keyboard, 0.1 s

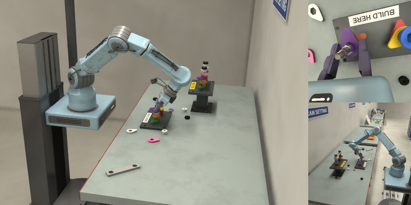R 31 688 1681, -56 82 11, 20 0 98, 34. Base. Camera 783, 1 37 93, 100 -2 0

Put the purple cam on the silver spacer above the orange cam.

> f2 x10
